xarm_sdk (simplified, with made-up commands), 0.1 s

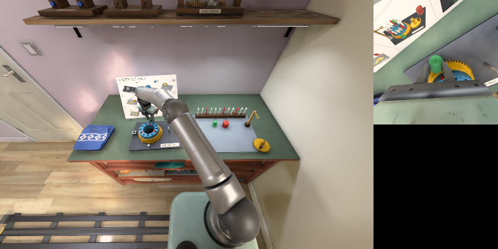R 612 410 67, 0 0 -100, -39 -92 0, 33. Base. Head 0 50. Camera 10 150 725, 64 0 -77, 0 -100 0
arm.set_servo_cartesian([612.4, 409.7, 66.7, 179.8, -0.1, -23.1])
arm.set_gripper_position(258)
base.move(0.0, 0.0, 0.0)
head.move(0.1, 50.0)

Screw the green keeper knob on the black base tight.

arm.set_servo_cartesian([612.4, 409.7, 67.7, 179.8, -0.1, 3.4])
